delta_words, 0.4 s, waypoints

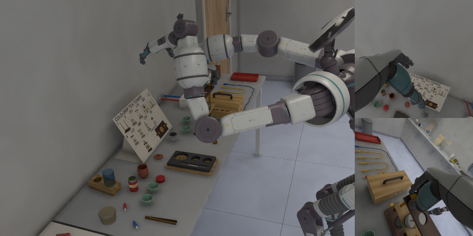R 118 914 2134, 0 100 0, 97 0 25, 18, tips 21 37 153, 34 73 155, 9 77 154. L -144 586 1747, -13 77 62, 98 0 20, 119, tips 21 14 152, 30 -130 154, 6 -130 154. Base. Camera 1189, -4 47 88, 100 8 0

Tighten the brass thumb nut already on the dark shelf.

R near 2 ccw 7 open 2t500499500i500501500m500501500 L right 0t500500500i500500500m500500500 B500500500
